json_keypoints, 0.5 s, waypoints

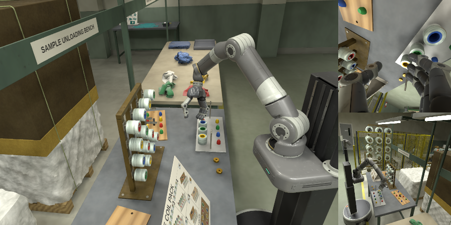R 371 -453 165, 21 39 -90, -95 -15 -29, 67, tips 0 -45 176, 30 43 178, 0 44 178, -30 43 178. Base. Camera 591 766 902, -5 -87 -50, -99 9 -5
{"arm": {"points": [345.4, -499.6, 272.2, 411.5, -446.1, 177.1, 329.7, -459.5, 152.2], "thumb": [0.0, -45.5, 175.7], "index": [30.3, 43.2, 177.6], "middle": [0.0, 44.4, 178.0], "ring": [-30.3, 43.4, 177.7]}, "base": [0.0, 0.0, 0.000]}

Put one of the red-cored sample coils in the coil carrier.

{"arm": {"points": [425.9, -374.5, 296.2, 501.1, -316.2, 211.1, 444.9, -368.6, 170.1], "thumb": [0.0, -45.3, 175.7], "index": [30.3, 43.2, 177.7], "middle": [0.0, 44.5, 177.8], "ring": [-30.3, 43.8, 177.7]}, "base": [0.1, 0.0, 0.000]}
